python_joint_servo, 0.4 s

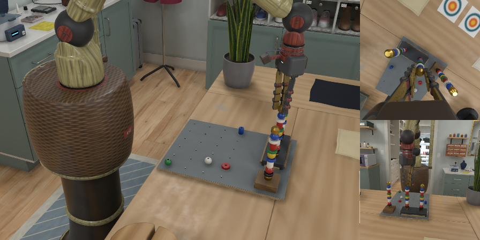R joints -3 33 22 67 0 58 -31, 733 43 231, -1 0 -100, 56 -83 -1, 23. Torso joints 378. Base. Camera 801 -1042 833, -30 79 -53, 94 35 0
arm.servo_j([-0.059, 0.582, 0.379, 1.165, 0.004, 1.021, -0.540])
arm.gripper.move(0.023)
torso.move(0.378)
base.move(0.000, 0.000, 0.000)

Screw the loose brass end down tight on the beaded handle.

arm.servo_j([-0.062, 0.584, 0.378, 1.161, -0.001, 1.021, 0.382])
arm.gripper.move(0.000)
